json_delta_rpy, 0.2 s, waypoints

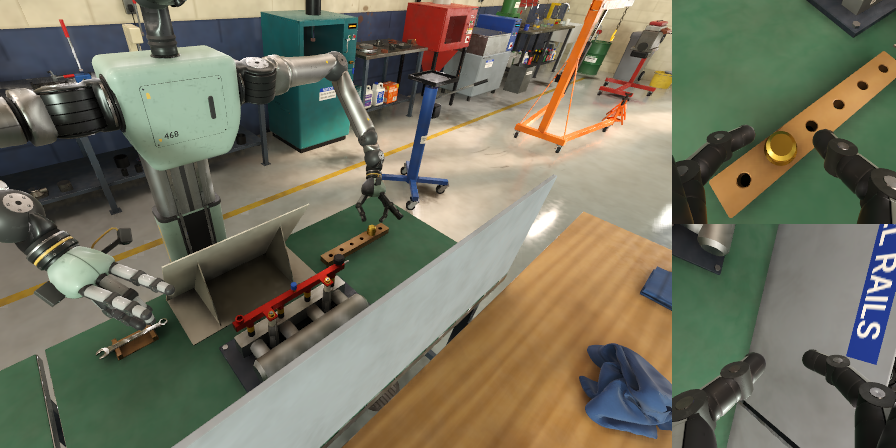R 574 -288 357, 61 38 -70, 63 31 72, 29, tips 0 -24 145, 23 102 130, 0 23 147, -23 102 130. L 377 497 91, 56 -49 -67, -66 -75 0, 46, tips 0 33 145, 23 -99 132, 0 -31 147, -23 -103 129. Base. Camera 1022 -284 833, -58 54 -61, 65 76 5

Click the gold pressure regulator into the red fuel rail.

{"right": {"position": {"x": 4.2, "y": -23.0, "z": -3.5}, "rotation": {"roll": 1.3, "pitch": -1.6, "yaw": 0.0}, "thumb": {"thumb_x": 0.0, "thumb_y": 0.1, "thumb_z": 0.0}, "index": {"index_x": 0.0, "index_y": 0.0, "index_z": 0.1}, "middle": {"middle_x": 0.0, "middle_y": -0.6, "middle_z": 0.0}, "ring": {"ring_x": 0.0, "ring_y": 0.3, "ring_z": -0.2}}, "left": {"position": {"x": 0.3, "y": 0.1, "z": -0.2}, "grip": 0.37, "thumb": {"thumb_x": 0.0, "thumb_y": 0.3, "thumb_z": 0.0}, "index": {"index_x": 0.0, "index_y": -4.7, "index_z": -4.6}, "middle": {"middle_x": 0.0, "middle_y": 0.7, "middle_z": 0.1}, "ring": {"ring_x": 0.0, "ring_y": 0.0, "ring_z": -0.1}}}
